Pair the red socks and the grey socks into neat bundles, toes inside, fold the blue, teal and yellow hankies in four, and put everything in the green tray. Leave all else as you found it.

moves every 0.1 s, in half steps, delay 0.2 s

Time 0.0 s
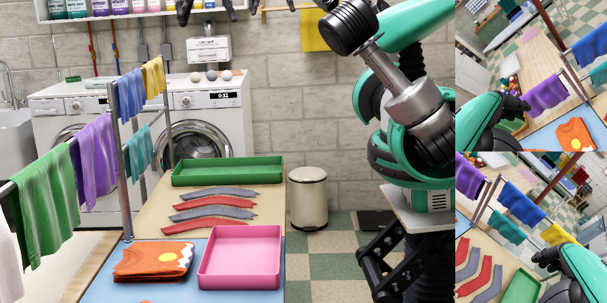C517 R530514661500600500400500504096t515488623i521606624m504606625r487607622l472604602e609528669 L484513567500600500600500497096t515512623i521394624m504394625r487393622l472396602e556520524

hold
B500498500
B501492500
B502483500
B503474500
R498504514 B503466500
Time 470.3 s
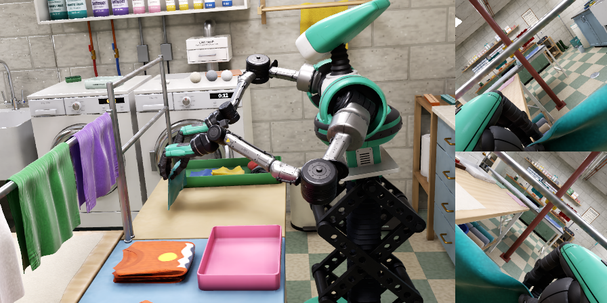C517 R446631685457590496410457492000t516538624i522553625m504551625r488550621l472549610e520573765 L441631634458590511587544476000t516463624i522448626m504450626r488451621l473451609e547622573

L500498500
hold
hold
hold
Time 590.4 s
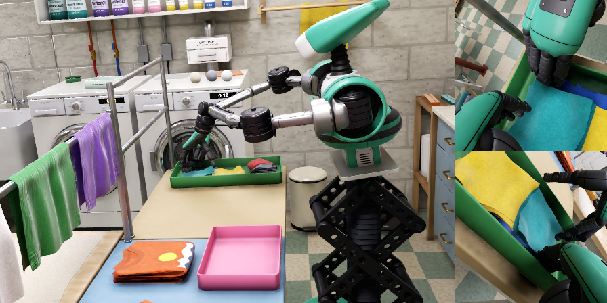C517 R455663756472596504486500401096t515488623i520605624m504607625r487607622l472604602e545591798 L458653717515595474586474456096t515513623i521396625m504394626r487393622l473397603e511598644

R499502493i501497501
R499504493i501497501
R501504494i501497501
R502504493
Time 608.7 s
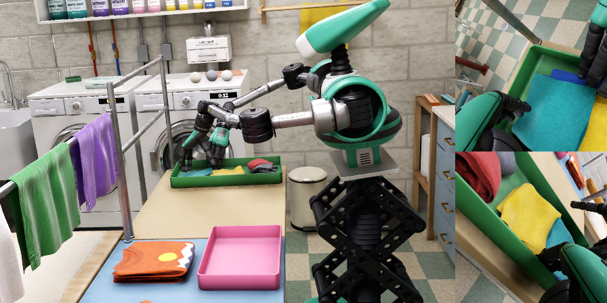C517 R474662756472596505489502401096t515488623i521596627m504607625r487607622l472604602e561590807 L458651714515595474586474456096t515513623i521396625m504394626r487393622l473397603e511598640

hold
Ri502498500
hold
Ri502499500
hold
Ri502498501
hold
Ri502498500
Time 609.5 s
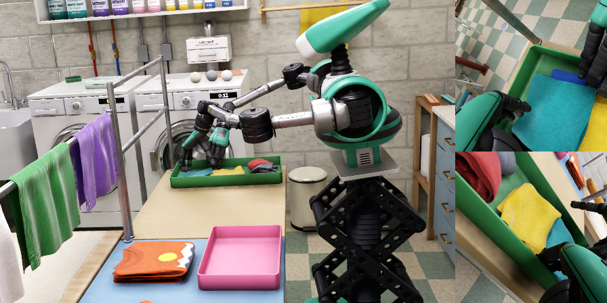C517 R474662756472596506489502401096t515488623i521596626m504607625r487607622l472604602e561590807 L458651714515595474586474456096t515513623i521396625m504394626r487393622l473397603e511598640

Ri502499500
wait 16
R501502502
R501498504
R501494507
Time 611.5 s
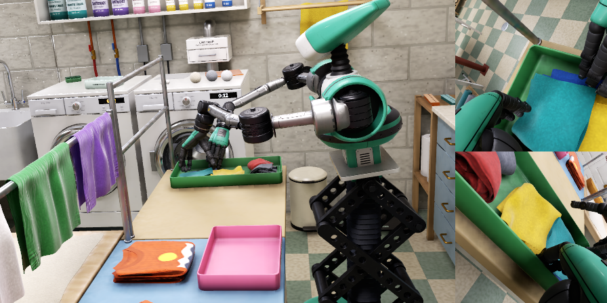C517 R474662756473596506489503401096t515488623i521597626m504607625r487607622l472604602e561590807 L458651714515595474586474456096t515513623i521396625m504394626r487393622l473397603e511598640

R501488507
R501478507i500503499 L502496499
R499468506i499505499 L503492497501498502500
R501456504i499505498 L506488498
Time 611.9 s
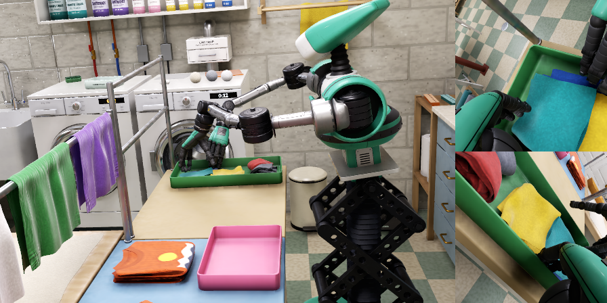C517 R475660758473596506489504401096t515488623i523597626m504607625r487607622l472604602e562589807 L458651714516595474586474456096t515513623i521396625m504394626r487393622l473397603e511598640

R501450504i499505499 L507488497503498500500
R502454509499504498500i499505499 L508486494503498500500
R503462513499506496500 L507486492501496502500
R505464519498510494500 L506484495501496502500
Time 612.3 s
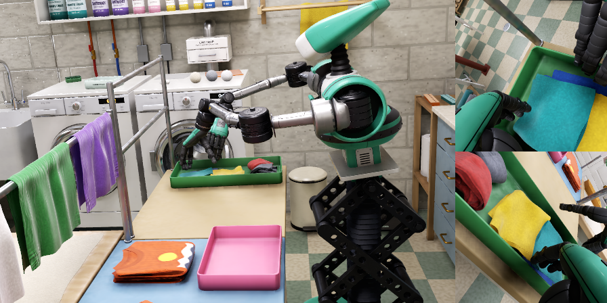C517 R475651759473596506488503401096t515488623i521605624m504607625r487607622l472604602e565588808 L459649713515596476587475457096t515513623i521396625m504394626r487393622l473397603e510597637

R506460523497512493500 L506484495501498502500e497486487
R507458528497514493500 L508482494504498502500
R508454529498516491500 L509482492
R509454534498520491500 L511480494503496500500
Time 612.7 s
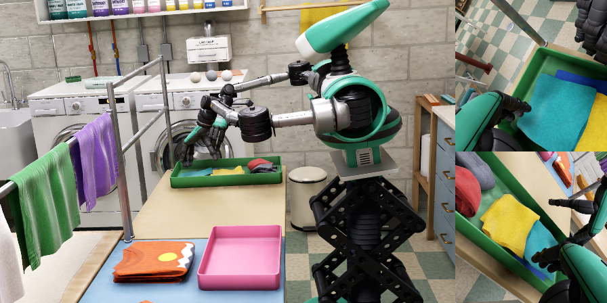C517 R476643764478597506480502402096t515488623i521606624m504607625r487607622l472604602e568587809 L461646712514596478588477458096t515513623i521396625m504394626r487393622l473397603e510595634

R510452535495522491500 L509482495501496502500
R513454538495524491500 L508482494503496503500
R514454540495524491500 L508482494
R515458542494526489500 L509482492503498500500
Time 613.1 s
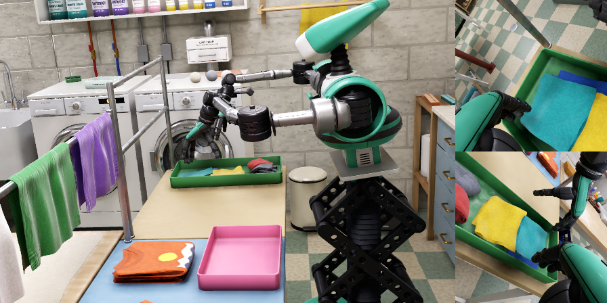C517 R479633771485599507465501406096t515488623i521606624m504607625r487607622l472604602e572587810 L462642711513597480589479460096t515513623i521396625m504394626r487393622l473397603e509594631

R514458543494526489500 L509484495503498500500
R517462543494528489500 L509484495503496500500
R517464543495528491500 L506484495501496502500
R517468540494526492500 L506486495501498502500
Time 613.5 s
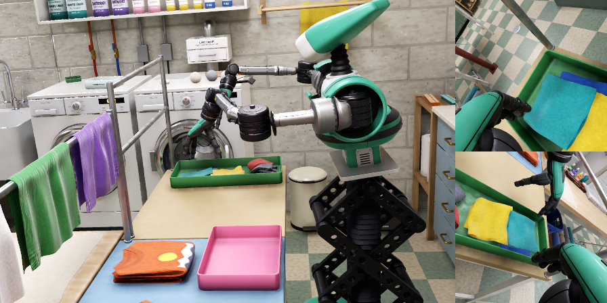C517 R482625780493600504448500414096t515488623i521606624m504607625r487607622l472604602e577587811 L464638710513598482590481461096t515513623i521396625m504394626r487393622l473397603e509593629

R514470537495524494500 L506488495501498502500
R513476533495522494500 L506488495
R510480528496518495500 L505490496
R507490518497510497500 L502494499
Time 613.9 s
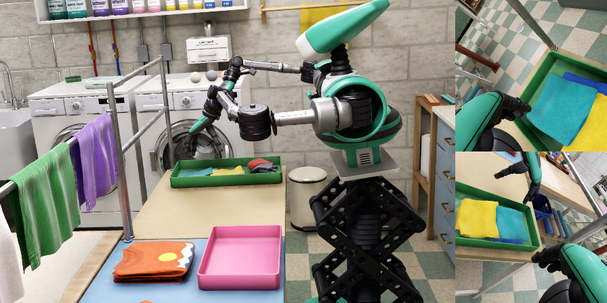C517 R486619788498600501434500425096t515488623i521606624m504607625r487607622l472604602e581587811 L465636709512598483591482463096t515513623i521396625m504394626r487393622l473397603e509592627

hold
hold
hold
R502498499
L502498499501500502500
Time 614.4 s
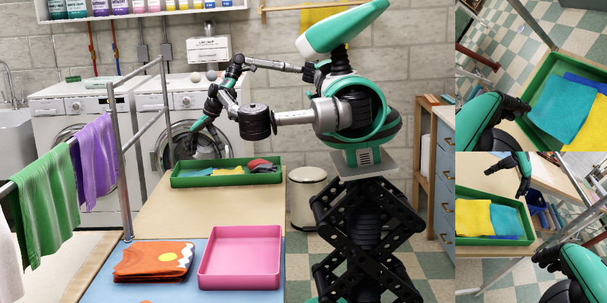C517 R486617790500600500430500428096t515488623i521606624m504607625r487607622l472604602e582588811 L466635709512598483591482463096t515513623i521396625m504394626r487393622l473397603e509592627

hold
hold
hold
hold
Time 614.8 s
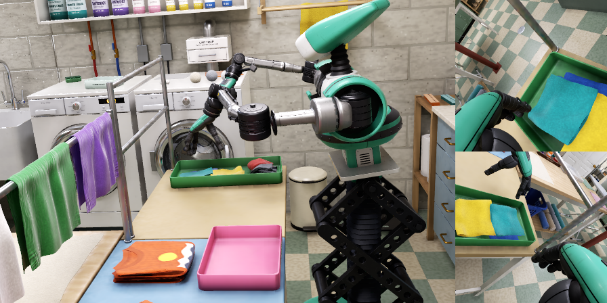C517 R487617790500600500431500428096t515488623i521606624m504607625r487607622l472604602e582588811 L466635709512598484591483463096t515513623i521396625m504394626r487393622l473397603e509592627

hold
hold
hold
hold
hold
hold
hold
L500500500
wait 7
Li499498499m500511500r500504501
Li497498499m500533492r500524499l500511505
Li495498499m501556467r501557481l504542503
Lm502547453r502558455l507560479
Lm502523462r503535451l505547454
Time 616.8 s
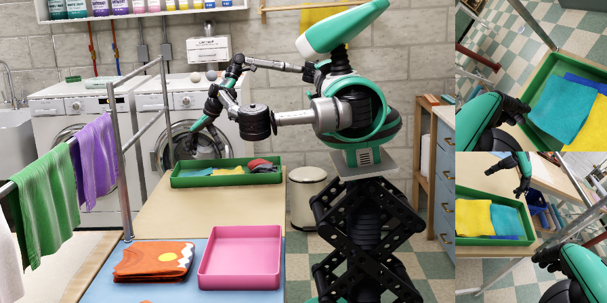C517 R487617790500600500431500428096t515488623i521606624m504607625r487607622l472604602e582588811 L466635709512598484591483463083t515513623i518396625m505433614r487426619l474415610e509592627

Lm501505482r501509467l502518458
Li499500500m500501494l500501480
Lr500500495l500499493
L501500502500498500500t500491502i499503501m500500499l501499496
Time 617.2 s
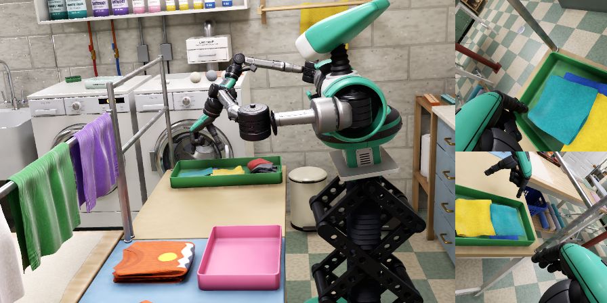C517 R487617790500600500431500428096t515488623i521606624m504607625r487607622l472604602e582588811 L466635709512598484591483463072t515513623i515395624m506456575r490460568l478462563e509592627

L502500509502496499500t500485502i500509502
L502500519503494500500t500485501i500512501
R500500500 L504500525504492502500t500489500i500512500
L504500527504492505500t500490500i500510500
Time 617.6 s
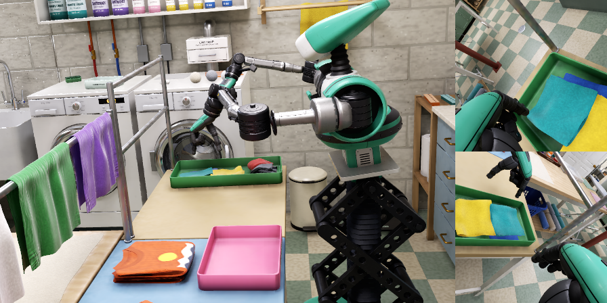C517 R487617790500600500431500428096t515488623i521606624m504607625r487607622l472604602e582588811 L466635712512598485592483465051t515497625i515406626m506456575r490460566l479461560e509592628

L504502527504490505500t500488500i500512500
L504502530505490503500t500488500i500512500
L504504530505488503500t500490500i500511500
L505504532505488503500t500492500i500511500
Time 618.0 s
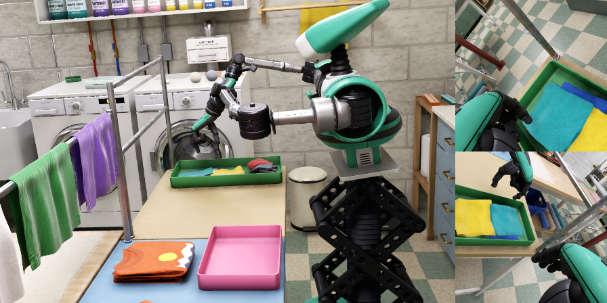C517 R487617790500600500431500428096t515488623i521606624m504607625r487607622l472604602e582588811 L466636717511599489595486471032t515485625i515419625m506456575r490460566l479461560e509593633

L506506533505488503500t500498499i500505499m500500499e504496527
L505508535505488503500t500502500i500501500e504484530
L505508535505488503500t500498500i500502500e505480529
L505508535507486505500t501493499i501508499r500499499l500500499e505488529
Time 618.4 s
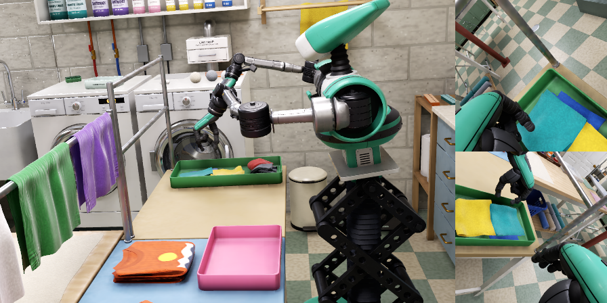C517 R486617790500600500431500428096t515488623i521606624m504607625r487607622l472604602e582588811 L467637724509599493597489478023t515480624i515428625m506456574r490460566l479461560e510592639

L506508533507486505500t500499500i500501500
L508512535507486505500t500497500i500502500m500500501r500499500l500500501
L506514536507486505500t499501500i499498500r500500501l500500501
L506520536506484508500
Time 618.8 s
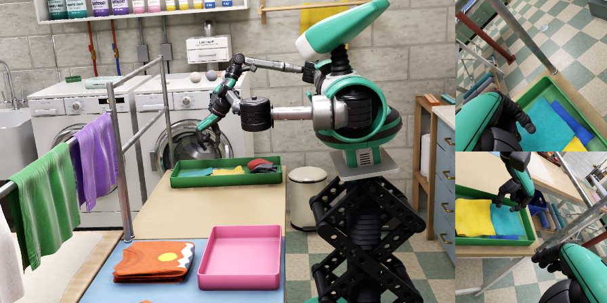C517 R486617790500600500431500428096t515488623i521606624m504607625r487607622l472604602e582588811 L468639731506600498599493488018t515476624i516431625m506456574r490459565l479461559e511591646

L508524535506484508500t500501500i500499500
L508526532507484505500
L506528526507488505500
L503528520504492505500
